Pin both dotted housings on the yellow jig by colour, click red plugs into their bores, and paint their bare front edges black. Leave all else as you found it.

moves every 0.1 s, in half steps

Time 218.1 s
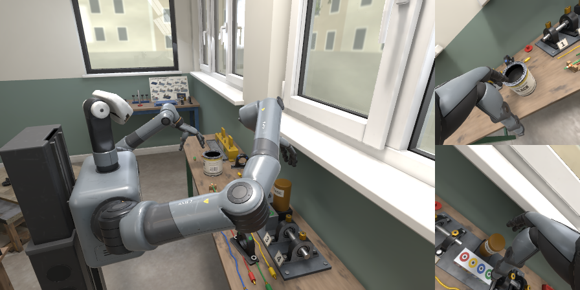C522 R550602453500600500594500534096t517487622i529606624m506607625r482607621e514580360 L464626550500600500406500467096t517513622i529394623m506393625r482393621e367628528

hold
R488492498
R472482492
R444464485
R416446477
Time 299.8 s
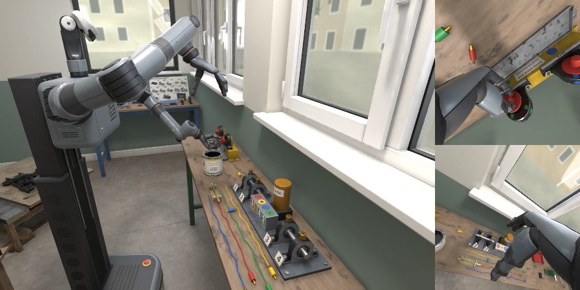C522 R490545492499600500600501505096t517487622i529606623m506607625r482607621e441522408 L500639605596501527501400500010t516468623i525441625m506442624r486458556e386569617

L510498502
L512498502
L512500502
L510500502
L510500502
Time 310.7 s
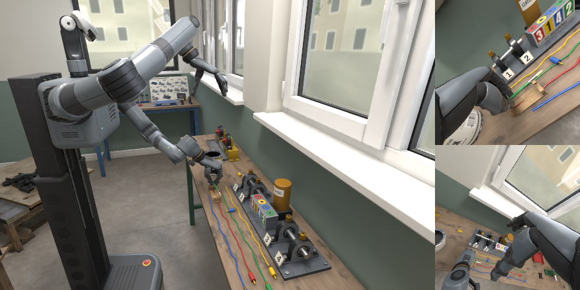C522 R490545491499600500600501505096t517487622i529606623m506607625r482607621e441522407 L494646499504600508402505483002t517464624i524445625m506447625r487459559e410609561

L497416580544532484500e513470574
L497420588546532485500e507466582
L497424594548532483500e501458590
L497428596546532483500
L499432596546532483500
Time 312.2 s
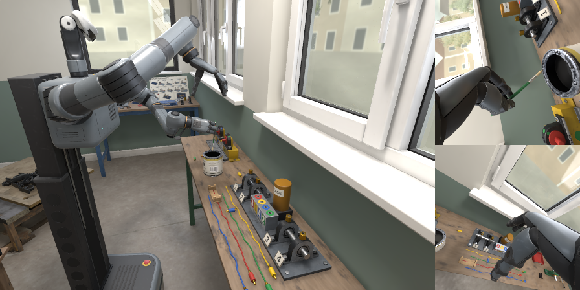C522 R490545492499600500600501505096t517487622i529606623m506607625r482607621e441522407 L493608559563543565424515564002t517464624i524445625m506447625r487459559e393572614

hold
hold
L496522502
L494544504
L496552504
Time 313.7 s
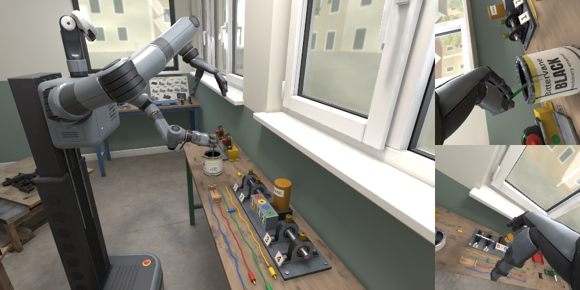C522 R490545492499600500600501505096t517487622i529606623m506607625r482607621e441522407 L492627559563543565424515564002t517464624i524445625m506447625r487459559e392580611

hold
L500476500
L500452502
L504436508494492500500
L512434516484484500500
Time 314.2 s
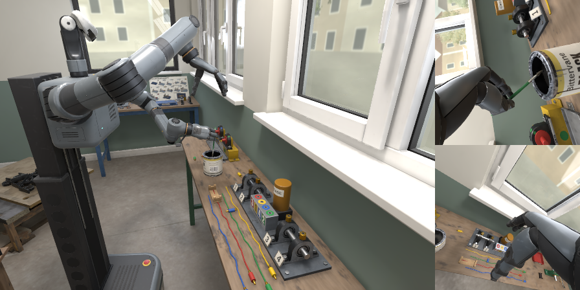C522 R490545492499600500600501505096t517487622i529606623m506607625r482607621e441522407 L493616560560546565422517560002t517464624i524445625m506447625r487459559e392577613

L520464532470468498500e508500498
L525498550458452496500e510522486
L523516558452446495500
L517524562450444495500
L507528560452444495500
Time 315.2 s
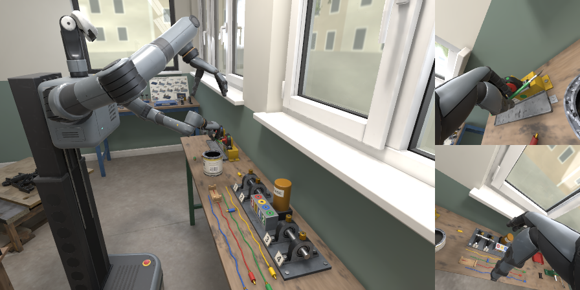C522 R490545492499600500600501505096t517487622i529606623m506607625r482607621e441522407 L493630589507593535421526444002t517464624i524445625m506447625r487459559e391591604

L468554544458442502500e486534476
L464556540462442504500e486532476
L466552532468450504500
L470544524476462504500
L480530514484474502500
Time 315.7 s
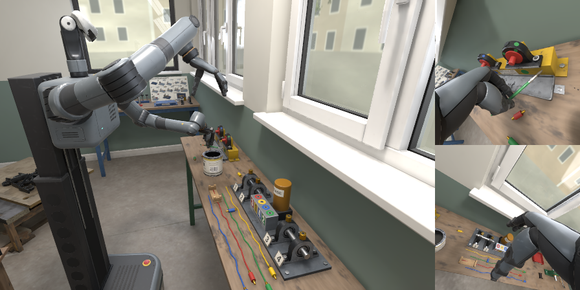C522 R490545492499600500600501505096t517487622i529606623m506607625r482607621e441522407 L484644597496600504455502411002t517464624i524445625m506447625r487459559e387599598

L488520506492486502500
L496510502
L498504500500498500500
hold
L500500500
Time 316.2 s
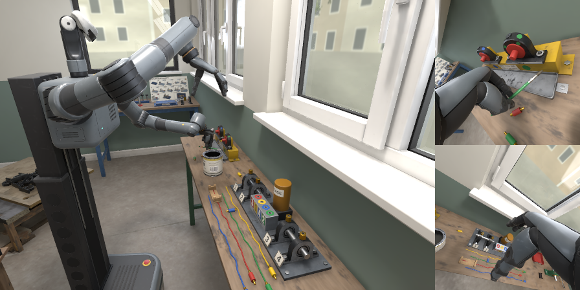C522 R490545492499600500600501505096t517487622i529606623m506607625r482607621e441522407 L483646597495600502459500409002t517464624i524445625m506447625r487459559e387601597

hold
hold
hold
hold
L516498498500500504500
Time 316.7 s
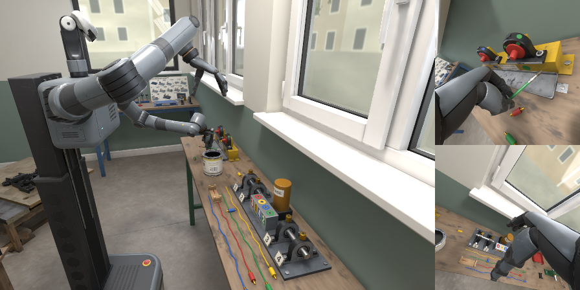C522 R490545492499600500600501505096t517487622i529606623m506607625r482607621e441522407 L484646597495600502459500409002t517464624i524445625m506447625r487459559e387601597

L530496496502500508500
L528496498
L518498506
L506500512
L498500516
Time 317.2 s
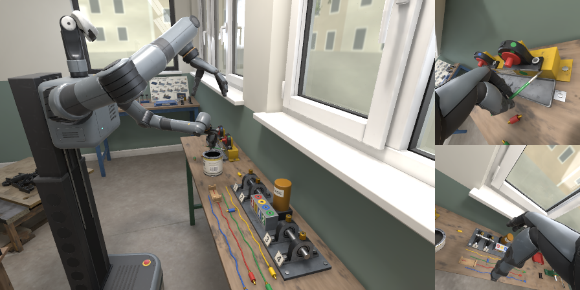C522 R490545492499600500600501505096t517487622i529606623m506607625r482607621e441522407 L489646599491600503459499409002t517464624i524445625m506447625r487459559e393600595

L496500518
L496500520
L496500520
L496500522
L496498522
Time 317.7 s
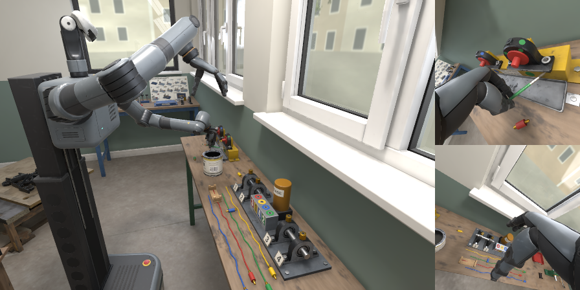C522 R490545492499600500600501505096t517487622i529606623m506607625r482607621e441522407 L487646604491600503459499409002t517465624i524445625m506446626r487459559e391599597

L494498524
L494500524
L494500524e492490514
L494500524
L494500524
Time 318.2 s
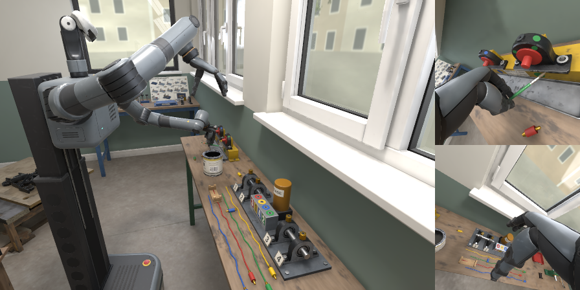C522 R490545492499600500600501505096t517487622i529606623m506607625r482607621e441522407 L486646611491600503459499409002t517465624i524445625m506446626r487459559e389597600

L494500524
L496498524
L496500524
L494500524
L494500524
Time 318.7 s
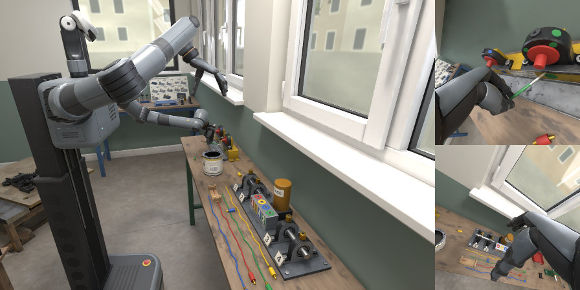C522 R490545492499600500600501505096t517487622i529606623m506607625r482607621e441522407 L484646618491600503459499409002t517465624i524446625m506446626r487459559e387596602

L494498524t502492498r500499500
L494500524
L494500524
L494500524
L494498524
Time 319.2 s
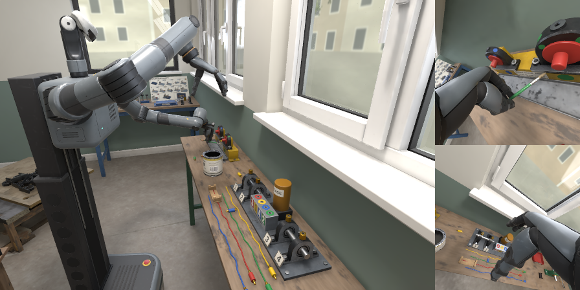C522 R490545492499600500600501505096t517487622i529606623m506607625r482607621e441522407 L482646624491600503459499409002t517465624i524446625m506446626r487458559e385595603

L494500522
L494500524
L496500524
L494498522
L488498516
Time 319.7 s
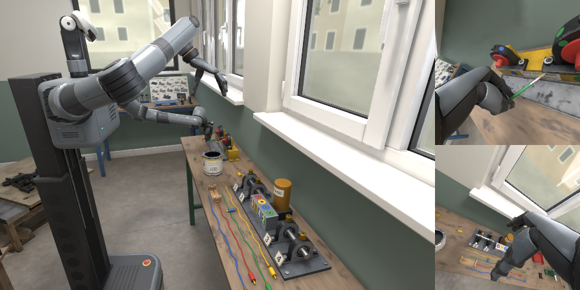C522 R490545492499600500600501505096t517487622i529606623m506607625r482607621e441522407 L481645631491600503459499409002t517465624i524446625m506446626r487458559e383593605

L482496506e482490510
L476494490
L470492474
L468490470
L470490472
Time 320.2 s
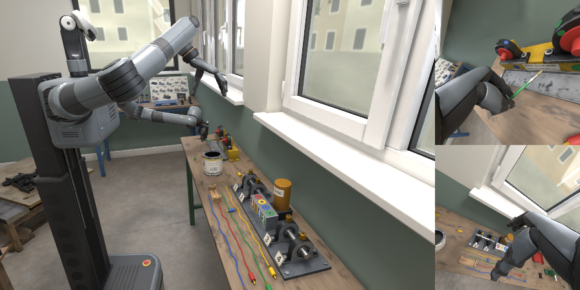C522 R490545492499600500600501505096t517487622i529606623m506607625r482607621e441522407 L473644626492600503459499409002t517464624i524445625m506447625r487458559e376593606

L478494478
L490496488
L496498496
hold
hold
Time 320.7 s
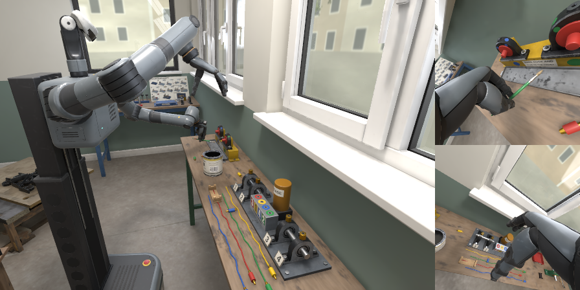C522 R490545492499600500600501505096t517487622i529606623m506607625r482607621e441522407 L471643623491600503459499409002t517464624i524445625m506447625r487458559e373593606

hold
L494482492506506500500
L488464482512512500500
L488448460524524500500
L493440440536536498500
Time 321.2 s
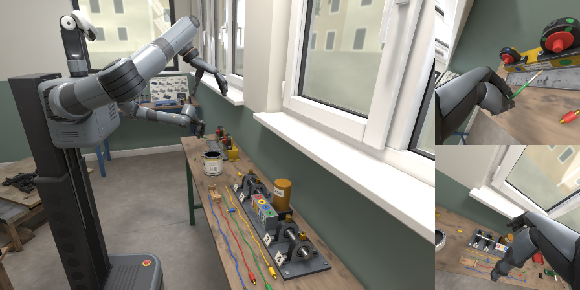C522 R490545492499600500600501505096t517487622i529606623m506607625r482607621e441522407 L469634617493598518447511416002t517464624i524445625m506447625r487458559e371590608

L501440428544542498500e500470520
L509446422544542500500e516474518
L515452418544542500500e526482510
L517458418544542498500e530488504
L519460418544544498500e534490502
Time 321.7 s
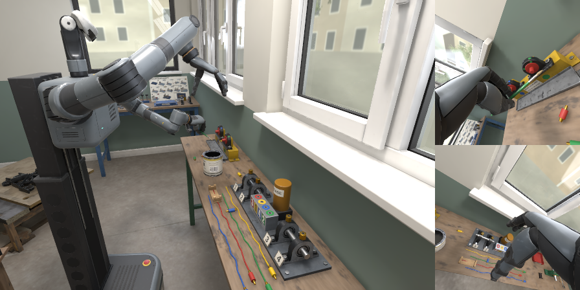C522 R490545492499600500600501505096t517487622i529606623m506607625r482607621e441522407 L473620597509582557420541455002t517464624i524445625m506447625r487458559e374585612

L519464418544542500500e536494500
L521466418544542500500
L525470420544544498500
L525476420544544498500
L525480422544544500500
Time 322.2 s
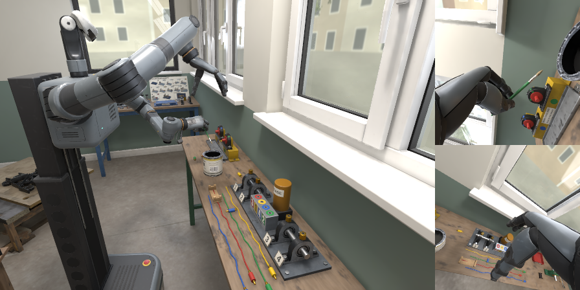C522 R490545492499600500600501505096t517487622i529606623m506607625r482607621e441522407 L480610575538551577413548511002t517464624i524445625m506447625r487458559e384584611

L525484424546546501500
L525488430544544498500e528482502
L521496444538538498500
L516506460532532500500
L510512476520520500500
